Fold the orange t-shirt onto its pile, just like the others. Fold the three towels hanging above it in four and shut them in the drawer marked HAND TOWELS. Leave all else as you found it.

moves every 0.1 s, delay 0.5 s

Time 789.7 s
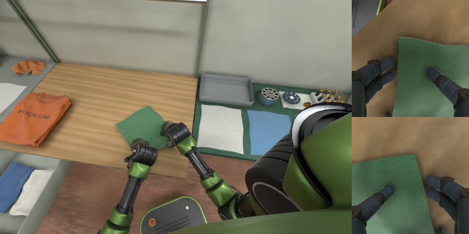C556 R490698338488599506542511410048t500467646i512532647m488532647e555660251 L462698318500599513436490577047t500533646i512469647m488469647e445660217 E480556

R500503499
L500502500i500499500
R500502500
Rt500502500i500498501m500498500 Lt500499500i500500501m500501500
R499501501500500500500t500505499i500497500m500496499 Lt500495499i500503500m500503499
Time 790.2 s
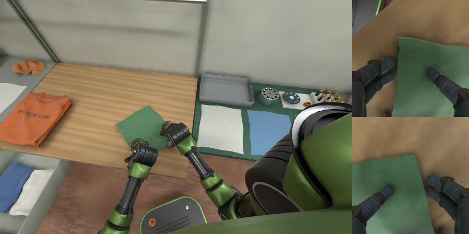C556 R490698339488599506542511410049t500467646i512533646m488532647e555660251 L462698318500599514436489576046t500533646i512469647m488469647e445660217 E480556

R499502501t500510498i500493500m500492499 L499501501t500491498i500506500m500506499
R499502502t500516496i500487498m500487497 L498502502501500501500t500486496i500511498m500510498
R499501502t500518495i500484497m500485497 L498501502t500482495i500515497m500514497
R499501502501500501500t500515495i500486497m500487497 L498501502t500484495i500514497m500513497
R499500501502500501500t500509498 L499500501501500501500t500489497i500510498m500510498
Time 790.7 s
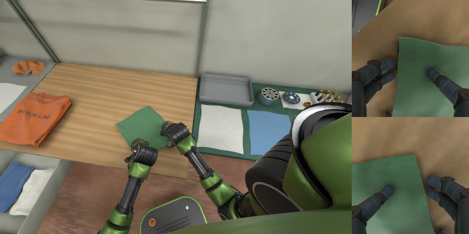C556 R490698339488599506542510410048t500467646i512532646m488532647e554660251 L462698318500599514436490576046t500532646i512469646m488469647e445660217 E480556

R499501501t500502501i500496500m500496500 L498500501502500501500t500496500i500506500m500505500
R499501501502500501500t500498502i500500501m500499501 L499501501t500501502i500502501m500502501
R499502502502500501500t500496503i500501502m500501502 L498501501502500501500t500503503i500500502m500499502
R499503502502500501500 L498501501502500502500
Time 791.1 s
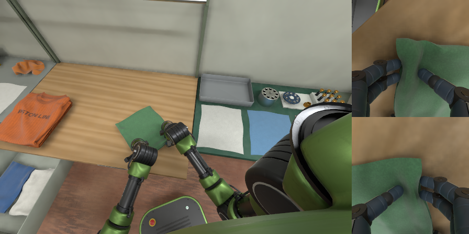C556 R490699339488599506542510410018t500484642i512520644m488518644e554660251 L461699319499599514436489576019t500517642i512480644m488480644e445660217 E480556

R499502502503500501500i500501501 L498501501502500502500t500503502i500500501
R499502502503500501500t500500501i500499501m500499500 L499502501502500502500t500501501i500501500m500501500
R499502502503500502500t500504499i500496500m500495499 L498502502502500502500t500498500i500503500m500503500
R499502502503500502500t500508498i500494499m500492498 L498502502503500502500t500496499i500504499m500504499
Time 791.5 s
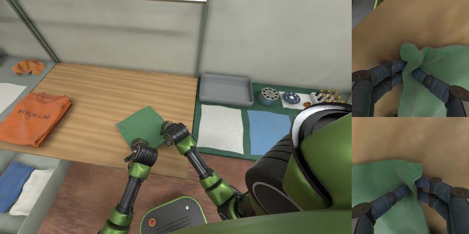C556 R489699340487599508542513410010t500488642i512515644m488514644e554660251 L460699320499599516436487576008t500512641i512486644m488486644e445660217 E480556

R499502502503500502500t500512495i500490497m500489496 L498502502503500503500t500490496i500508497m500509497
R499502502504500502500t500512495i500491497m500490496 L498501501503500503500t500488495i500510497m500511496
R499501502504500502500t500511495i500491497m500491497 L498501501503500503500t500488495i500510497
R499501502504500502500 L498501501504500503500i500509497m500509497
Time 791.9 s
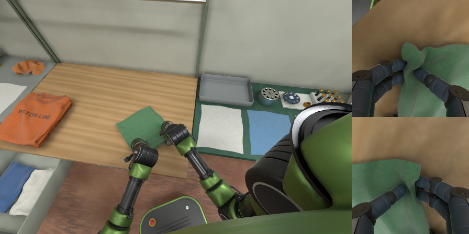C556 R489699341486598511542516411012t500486643i512515645m488515645e555660251 L460699320496598518436483575011t500514643i512486645m488485645e445660217 E480556

R500501502505500502500m500491497 L498501501504500503500t500489495i500509497m500509497
R500501502505500502500t500510496i500491497 L498501501504500503500
R500501502505500502500 L498502501504500504500i500510497
R499502502505500502500 L498502501504500504500m500509497
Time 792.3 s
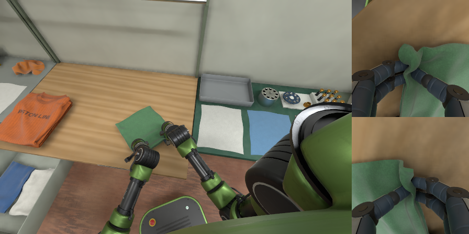C556 R488699342483597515541521411001t500492642i512511644m488510644e556659249 L459699321493597522437479575002t500509642i512490644m488490644e445660216 E480556

Rt500511495m500491497 Lt500488495
Ri500491497
hold
Li500510496m500510496
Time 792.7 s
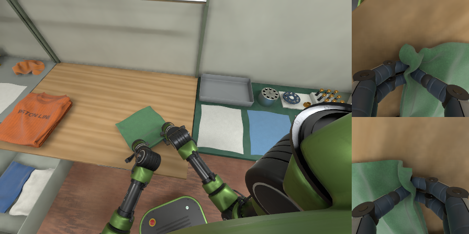C556 R488699343481596520541527413001t500492642i512510644m488509644e557659248 L459699322490596526438473574001t500509642i512490644m488491644e444660215 E480556

Lt500487494
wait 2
R500500501 L499501500
R500499501 L499500500
R500496501i500491497 L498497500
R500493501t500512495 L498494500
R499489501 L498490501
R499487501m500491496 L499487501
R498485502499500499500i500490496m500490496 L499485502499500499500
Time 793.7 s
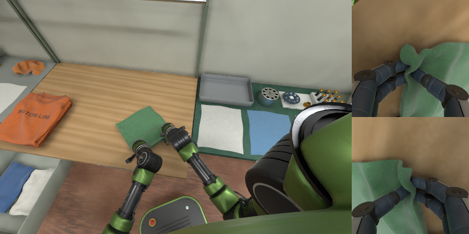C556 R487699343479595524540530414000t500492642i512510644m488509644e558659247 L458699322487595529439469573001t500509643i512491644m488491644e443660214 E480556

R498484502t500512494 L499484502
R497483502 L498483502
R498483501 L498483502
R498483501499501500500 L498484502499500499500
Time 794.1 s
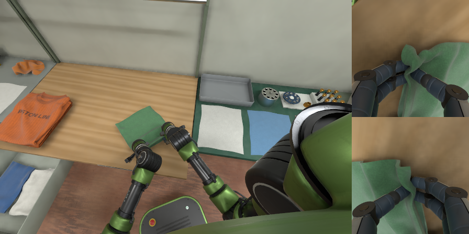C556 R487697343479595524540530414000t500492642i512510644m488509644e558659247 L458697322487595529439469573000t500508643i512491645m488491644e444660214 E480556

R498484501 L499485502
R498487501 L499487501
R499489501 L500489501
R499492500 L500492500
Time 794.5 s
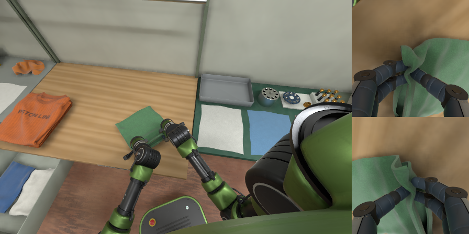C556 R487692344480595523541529413000t500492643i512510644m488508644e556659249 L458692323488595528439471573000t500508643i512491645m488491644e445660216 E480556

R500495500500500499500 L500495500
hold
hold
hold
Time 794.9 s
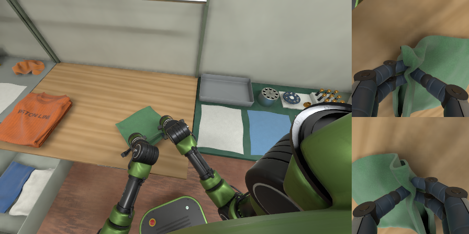C556 R486687345480596522540528413000t500492643i512510644m488508644e555660251 L457687324489596527438472573000t500508643i512491645m488491644e445660218 E480556

R500499499
L500499499
R499497500 L500498500
R499496501 L499496500
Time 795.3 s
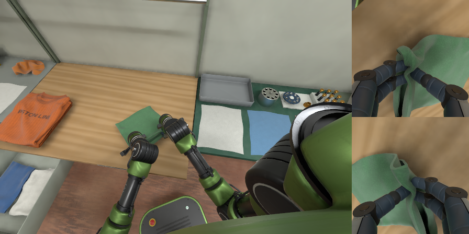C556 R486685345481596522540528413000t500492643i512510644m488508644e554660252 L457685325489596527438472574000t500508643i512491645m488491644e446660219 E480556

R498492502499500500500 L498492502499500499500
R497489503 L497489503
R496486504499499500500 L497486505
R495485504 L496485505
R495485504499500500500 L496485505499500500500
R496487504499500500500 L497486504499500499500
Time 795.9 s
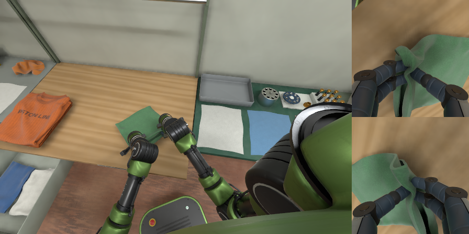C556 R485684346481596522540528413000t500492643i512510644m488508644e554660252 L457684325489596527438472573000t500508643i512491645m488491644e446660219 E480556

R497490503 L497489503
R498493502 L498493502
R499496500
hold
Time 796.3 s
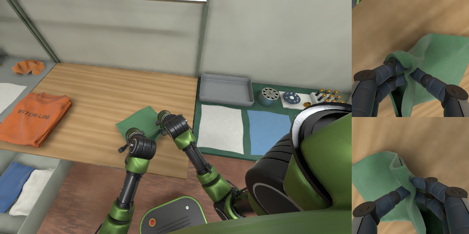C556 R484680347481596521541527413000t500492643i512510644m488508644e551660255 L456680326489596526438473574000t500508643i512491645m488491644e447660222 E480556

hold
hold
R500498500 L500498500
R499496501 L499496500
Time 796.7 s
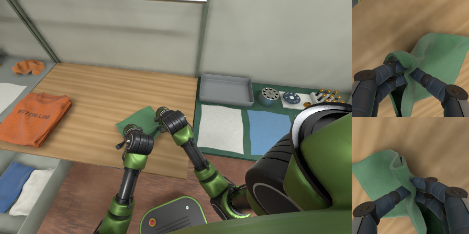C557 R483676348481596520541526413000t500492643i512510644m488508644e549660258 L455676328490596525438474574000t500508643i512491645m488491644e448660224 E480556

R498493502 L498493502
R497490503499500500500 L497490503
R496487505 L495487505
R495484506499501499500 L494484506499500500500
R494480508 L493480508499501499500
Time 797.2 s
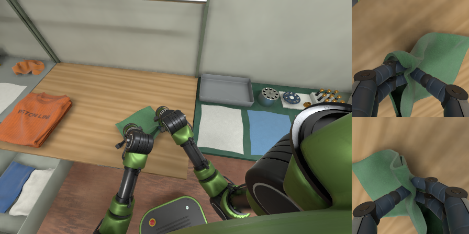C556 R483676349481596520541526413000t500492643i512510644m488508644e549660259 L455676328490596525438474574000t500508643i512491645m488491644e448660225 E480556

R493477508499501499500 L492477509
R493474509499501500500 L492474510499501499500
R493472509499502500500 L492472510499501500500
R493471508499502499500 L493471510499502500500
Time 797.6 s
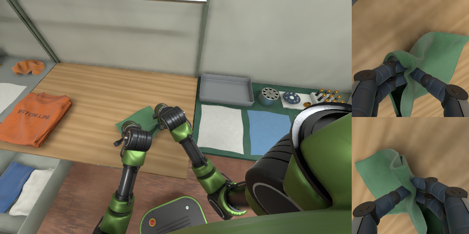C556 R482673350481596519541525412000t500492643i512510644m488508644e547660261 L454673330490596525438474574000t500508643i512491645m488491644e448660227 E480556

R494470507499502499500 L493471509
R495470505 L494471507500502499500
R497470504499502500500 L496470506
R499471502 L497470504500502500500
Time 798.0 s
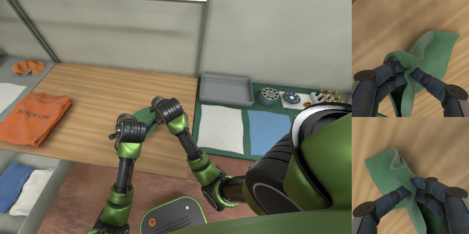C557 R479664354482597518540524411000t500492643i512510644m488508645e542659268 L451664333492597524439476575000t500508643i512490645m488491644e449659233 E480556

R500471501500502500500 L499471503
R501471500500502500500 L499471502499502500500
R501470500500502500500 L500470502
R501470500500502500500 L500470502500502500500
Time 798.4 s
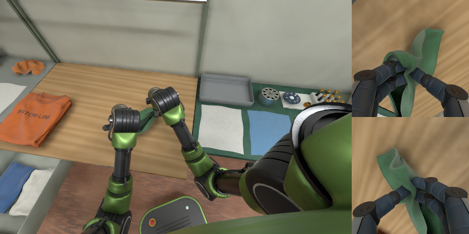C557 R477655356483597517538523410000t500492642i512510644m488508645e535657276 L448655336493597523440477577000t500508642i512490645m488491644e450657242 E480556

R502470499500502500500 L501470502500502500500
R502470499500503500500 L501470501500503500500
R502470498 L501470501
R502470498499503499500 L501470501500503500500
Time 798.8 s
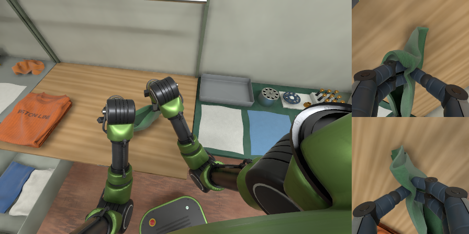C557 R477644357483597517536522409000t500492642i512510644m488508645e530655282 L447644338493597523442478578000t500508642i512490645m488491644e451655250 E480556

R503470498 L501470501
R503471498500503500500 L501471501500503500500
R504473498 L502473500
R504476498500502500500 L502476499500502500500
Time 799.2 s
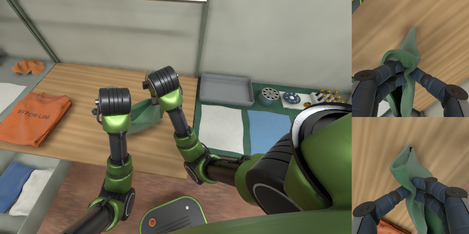C557 R478633357484597518533522408000t500492642i512510644m488508645e526651288 L448633339494597523444478580000t500508642i512490645m488491644e453651258 E480556

R504479497500502499500i500490496 L503479499500502500500
R503483497 L502483499500502500500
R502486498500502500500 L502486500
R502490498 L501490499500501500500
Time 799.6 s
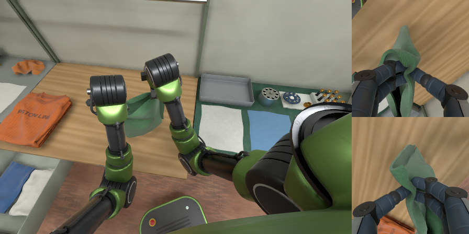C557 R478623357485597518530522407000t500492642i512510644m488508645e520647295 L448623340495597523447478582000t500508642i512490645m488491644e454647267 E480556

R502493499 L501493499
R501496498
hold
hold
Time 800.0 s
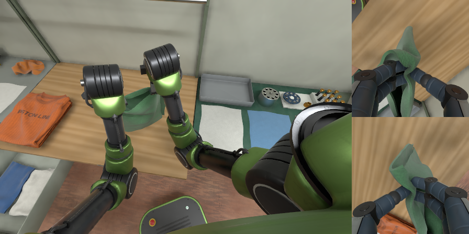C557 R480616356486597518528522407000t500492642i512510644m488508645e516643299 L449616340495597523448478583000t500508642i512490645m488491644e455643273 E480556

R500499499
L500499499
hold
hold
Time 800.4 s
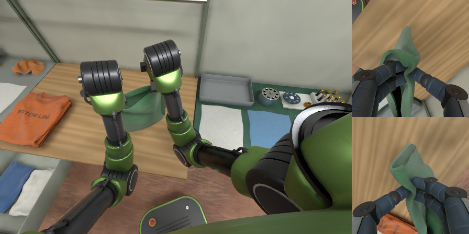C557 R480614356485597518527522406000t500492642i512510644m488508645e515642301 L449614340496597523449478583000t500508642i512490645m488491644e455641275 E480556

hold
hold
hold
hold
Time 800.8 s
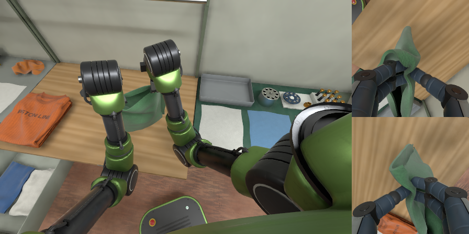C557 R480614356485597518528522406000t500492642i512510644m488508645e515642301 L449614340496597523449478583000t500508642i512490645m488491644e455641275 E480556

hold
hold
hold
hold
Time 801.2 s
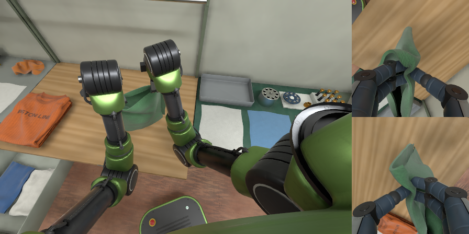C557 R480614356485597518528522406000t500492642i512510644m488508645e515642301 L449614340496597523449478583000t500508642i512490645m488491644e455641275 E480556

hold
hold
hold
hold
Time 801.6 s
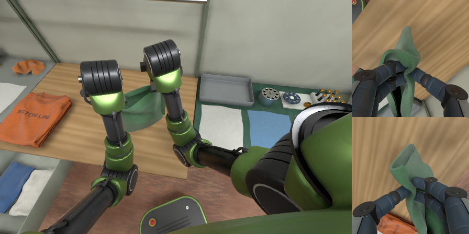C557 R480614356485597518528522406000t500492642i512510644m488508645e515642301 L449614340496597523449478583000t500508642i512490645m488491644e455641275 E480556

hold
hold
B501501502
B505503508
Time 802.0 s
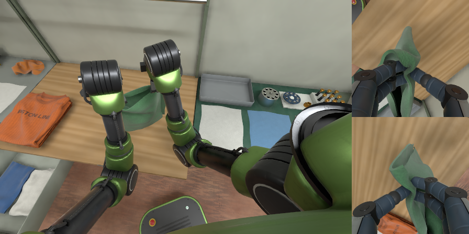C557 R480614356485597518528522406000t500492642i512510644m488508645e515642301 L449614340496597523449478583000t500508642i512490645m488491644e455641275 E480556

B510507518
B516511529
B522515538
B527519547
B531523556
B534526563
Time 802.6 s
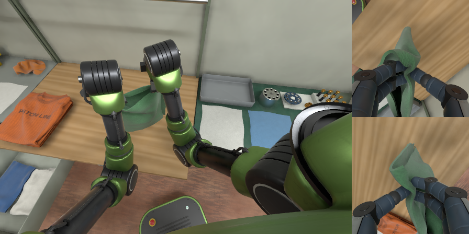C556 R480614356485597518527522406000t500492642i512510644m488508645e514642301 L449614340495597523449478583000t500508642i512490645m488491644e454641275 E480556

B537528568
B540530573
Li500510496 B542532577
B543533580
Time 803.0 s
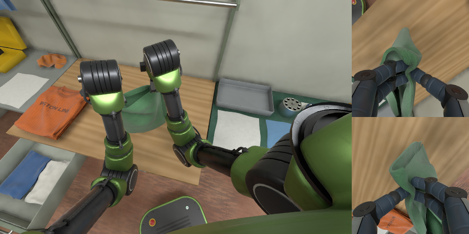C557 R479614357485597518527522406000t500492642i512510644m488508645e514641301 L449614340495597523449478583000t500508642i512491645m488491644e454641275 E480556

B543533581
R499499497501500500500 L499499497501500500500 B543533580
B542532578
Ri500490496 B541531575
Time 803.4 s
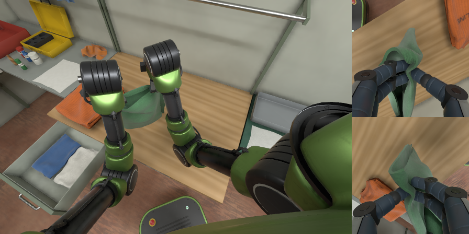C557 R480614356485597518527522406000t500492642i512510644m488508644e514641301 L449614340495597523449478583000t500508642i512491645m488491645e454641275 E480556

B539529571
B535526565
B531523558
B528520550
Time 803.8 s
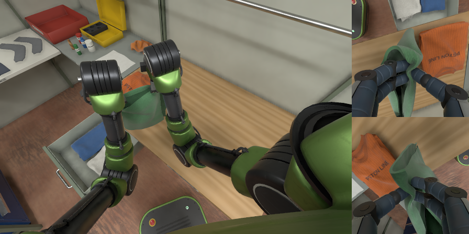C557 R480614356485597518527522406000t500493642i512510644m488508644e510641302 L449614340496597523449478583000t500508642i512491645m488491645e451641274 E480556

B523516541
B518513532
B512509522
B507504512
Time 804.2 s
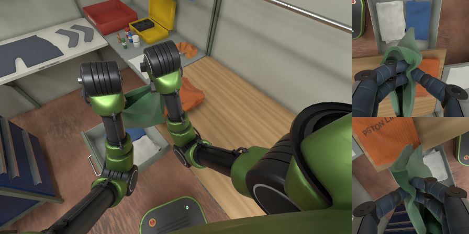C557 R480614356486597519527522406000t500493642i512509644m488508644e516642300 L449614339496597524449478583000t500508642i512491644m488491645e456641274 E480556

hold
hold
hold
hold
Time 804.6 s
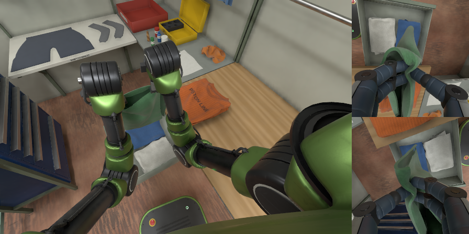C557 R480614356486597519527522406000t500493642i512509644m488508644e516642300 L450614339496597524449477583000t500508642i512491644m488491645e456641274 E480556

hold
hold
hold
hold
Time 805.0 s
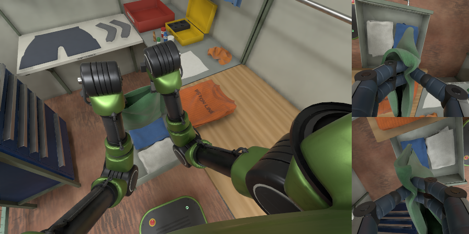C557 R480614356485597519527522406000t500493642i512509644m488508644e515642300 L449614340496597524449477583000t500508642i512491644m488491645e455641274 E480556

hold
hold
hold
hold
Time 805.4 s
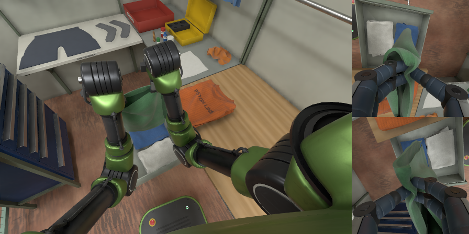C557 R480614356485597519527522406000t500493642i512509644m488508644e515642300 L449614340496597524449477583000t500508642i512491644m488491645e455641274 E480556

E502501
E519508
E546520
E573531
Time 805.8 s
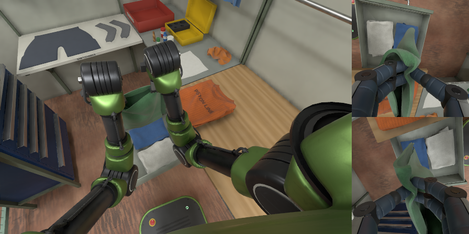C557 R480614356485597519527522406000t500493642i512509644m488508644e515642301 L449614340496597524449477583000t500508642i512491644m488491645e455641275 E480556

E583536
E571531
hold
hold
